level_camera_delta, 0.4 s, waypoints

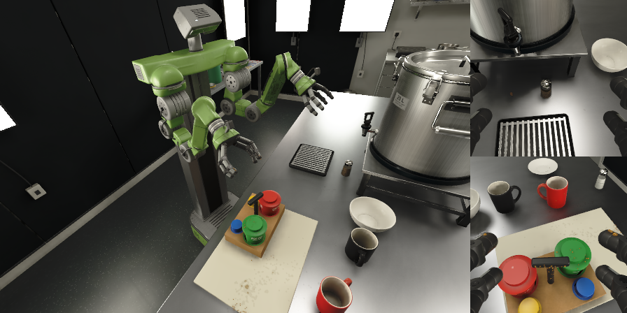R -4 459 552, 53 57 -63, -77 -1 -64, 90, tips 18 -53 147, 18 53 146, -18 53 146, -18 -54 146. L 355 412 875, 63 61 -48, -60 -1 -80, 110, tips 18 63 147, 18 -63 147, -18 -63 147, -18 63 147. Base. Camera 751, -5 60 79, 100 8 0

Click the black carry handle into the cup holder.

R500500501500500500500t500501500i500500500m500499500r500500500 L499500501500500500501t500500500i500500500m500500500r500500500 B500501500
